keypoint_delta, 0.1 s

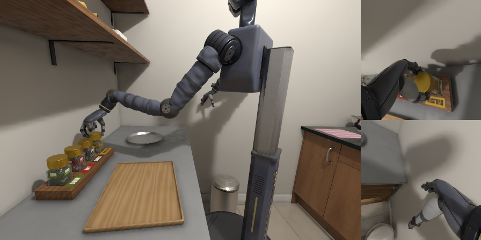R 236 174 1387, 0 100 0, -78 0 63, 96, tips 15 -12 123, 21 106 124, 4 106 125, -13 107 122, -28 104 102. L -435 264 792, 0 100 0, 86 0 51, 51, tips 16 -11 124, 24 -78 125, 6 -77 125, -10 -43 56, -22 -42 51. Base. Camera 395, 1 22 98, 100 -2 0

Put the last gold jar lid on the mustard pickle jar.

R500500500 L500501499496500471505500534t501473496i499512498m500513497r501500500l500500500 B500500500
